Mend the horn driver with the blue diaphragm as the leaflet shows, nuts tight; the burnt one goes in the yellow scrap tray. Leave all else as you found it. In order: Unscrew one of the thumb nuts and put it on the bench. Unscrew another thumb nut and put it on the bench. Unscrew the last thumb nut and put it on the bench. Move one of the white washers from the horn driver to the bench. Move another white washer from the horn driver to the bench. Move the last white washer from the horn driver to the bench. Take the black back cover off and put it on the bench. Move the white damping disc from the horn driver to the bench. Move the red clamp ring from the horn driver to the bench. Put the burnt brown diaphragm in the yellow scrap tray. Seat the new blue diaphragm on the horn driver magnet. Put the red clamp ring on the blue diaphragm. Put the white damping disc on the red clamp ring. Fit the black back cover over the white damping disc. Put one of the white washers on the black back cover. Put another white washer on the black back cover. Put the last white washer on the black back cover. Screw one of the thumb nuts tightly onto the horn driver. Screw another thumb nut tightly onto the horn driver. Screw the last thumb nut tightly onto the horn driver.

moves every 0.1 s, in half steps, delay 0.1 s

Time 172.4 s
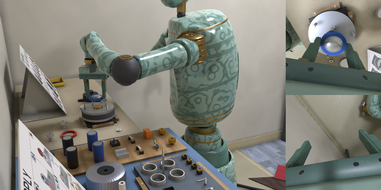C519 R564650722501600500500500400110e502609687 L454605542499600500401499514056e489562480

hold
hold
L502506502
L502512502
L502520502
L502526500
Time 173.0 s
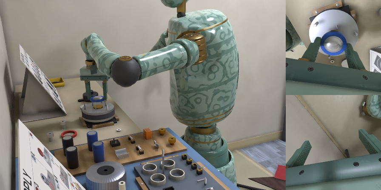C519 R564650722501600500500500400110e502609687 L454607542500600500401500514056e489563480

L502528500
L500526500
L502522500
L502516500
L502510500
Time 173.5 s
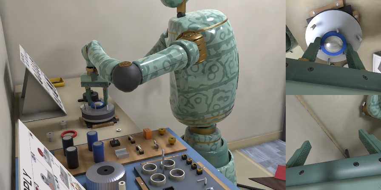C519 R564650722501600500500500400110e502609687 L454613542500600500401500514056e490567480

L502506502
hold
hold
L502502500500502500520
hold
hold
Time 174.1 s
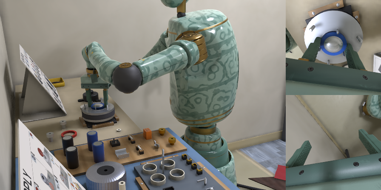C519 R564650722501600500500500400110e502609687 L454615542500600499401500514075e490568480

hold
L500484500
L500462500
L489450482
L468454451
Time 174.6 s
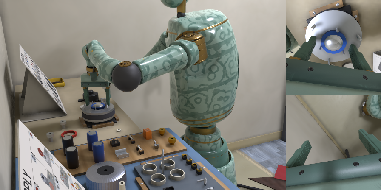C519 R564650722501600500500500400110e502609687 L454610542499600500401499515076e490564479

L449470424
L438488413
L436504411
L438518411
L444534416
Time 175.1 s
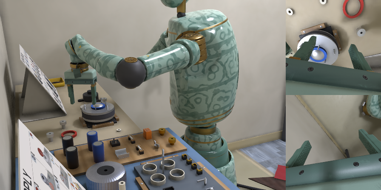C519 R564650722501600500500500400110e502609687 L442605524500600500401500514076e493563475

L453552430
L468560453498498502500
L483558475
L494544490
hold
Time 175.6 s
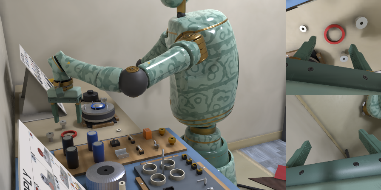C519 R564650722501600500500500400110e502609687 L431619508500600499401500514076e495571476

hold
hold
hold
L500518500
L500534500
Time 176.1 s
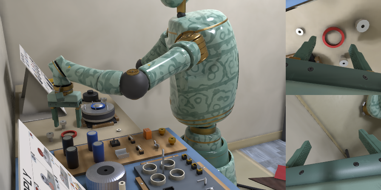C519 R564650722501600500500500400110e502609687 L431621508500600499401500514076e495572476

L500540500502500500500
L502534500
L502520500
hold
hold
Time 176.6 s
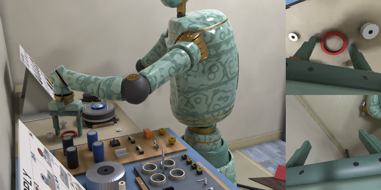C519 R564650722501600500500500400110e502609687 L431629508500600500401500514076e496576476

L500500500500500500478
hold
hold
L502496500
L502478500
